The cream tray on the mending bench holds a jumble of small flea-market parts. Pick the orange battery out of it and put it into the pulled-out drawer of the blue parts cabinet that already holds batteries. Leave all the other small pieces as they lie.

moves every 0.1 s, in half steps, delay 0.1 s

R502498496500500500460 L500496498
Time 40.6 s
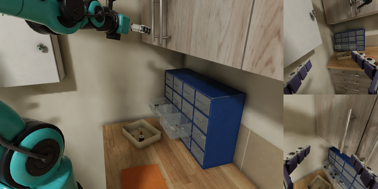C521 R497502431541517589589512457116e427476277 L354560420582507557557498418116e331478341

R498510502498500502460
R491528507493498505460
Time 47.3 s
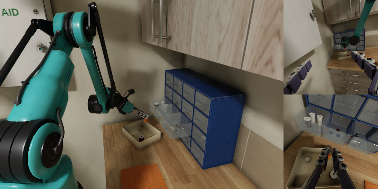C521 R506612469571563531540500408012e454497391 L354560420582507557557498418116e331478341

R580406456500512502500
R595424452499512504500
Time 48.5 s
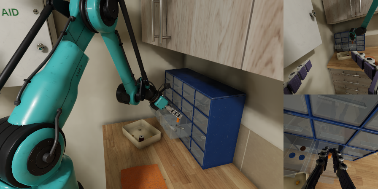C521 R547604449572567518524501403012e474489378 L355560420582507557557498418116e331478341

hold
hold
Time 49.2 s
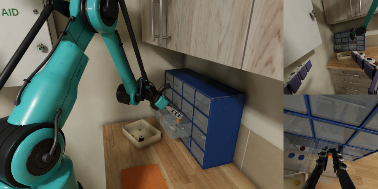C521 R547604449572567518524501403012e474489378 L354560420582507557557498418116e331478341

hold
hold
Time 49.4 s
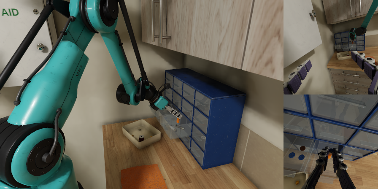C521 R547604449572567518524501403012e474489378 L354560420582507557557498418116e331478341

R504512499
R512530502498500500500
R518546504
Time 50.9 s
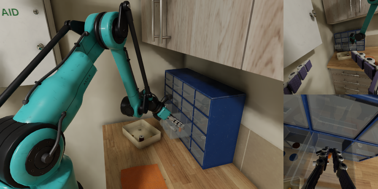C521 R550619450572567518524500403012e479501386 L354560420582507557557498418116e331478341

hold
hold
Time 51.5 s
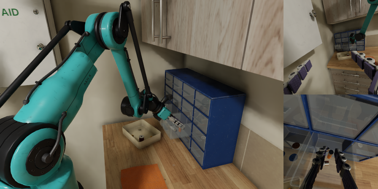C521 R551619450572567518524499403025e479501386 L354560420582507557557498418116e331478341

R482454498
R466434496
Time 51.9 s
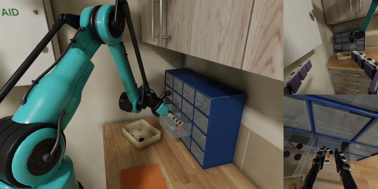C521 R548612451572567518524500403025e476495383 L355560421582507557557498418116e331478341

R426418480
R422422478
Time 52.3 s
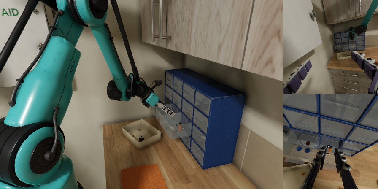C521 R535598448572567518524500403025e467483375 L354560420582507557557498418116e331478341

R456460480
hold
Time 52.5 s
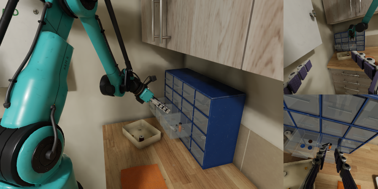C521 R529592446572567518524500403025e463479370 L354560420582507557557498418116e331478341

hold
hold
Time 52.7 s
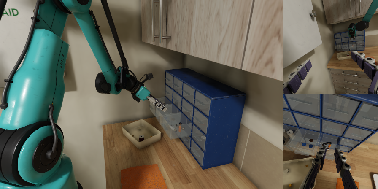C521 R526590445572567518524500403025e461477368 L354560420582507557557498418116e331478341

hold
hold
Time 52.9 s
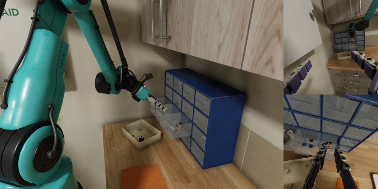C521 R526590445572567518524499403025e461477368 L354560420582507557557498418116e331478341

hold
hold
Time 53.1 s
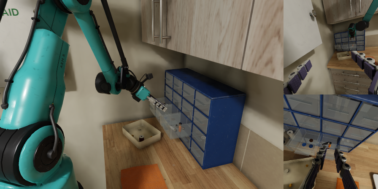C521 R526590445572567518524499403025e461477368 L354560420582507557557498418116e331478341

hold
hold
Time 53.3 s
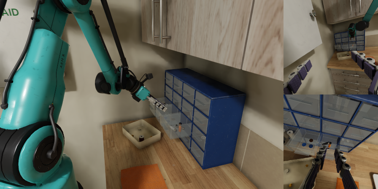C521 R526590445572567518524499403025e461477368 L354560420582507557557498418116e331478341

hold
hold
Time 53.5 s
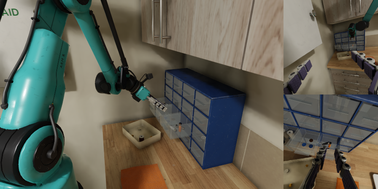C521 R526590445572567518524499403025e461477368 L354560420582507557557498418116e331478341

hold
hold
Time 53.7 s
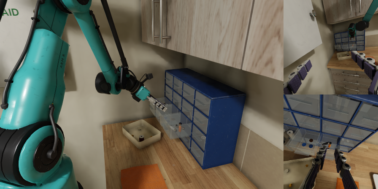C521 R526590445572567518524499403025e461477368 L354560420582507557557498418116e331478341

done
